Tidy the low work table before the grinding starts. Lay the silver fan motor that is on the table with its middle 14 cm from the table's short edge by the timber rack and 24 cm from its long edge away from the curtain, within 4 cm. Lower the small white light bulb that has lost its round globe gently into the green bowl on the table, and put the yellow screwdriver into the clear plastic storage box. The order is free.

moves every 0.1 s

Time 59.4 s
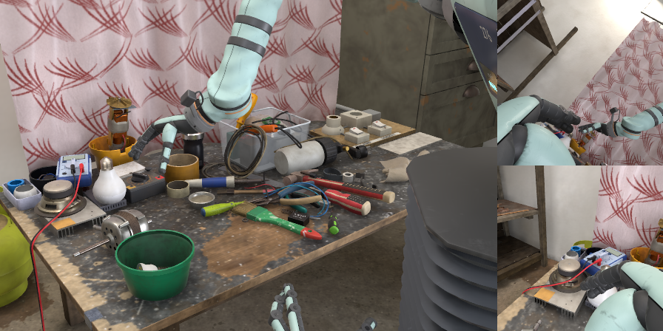C523 R455595480452577457433500574081t513490603i517589604m504590605e525500502 L525596372527487595594527477080t513510603i518411604m503411605e565565277

done
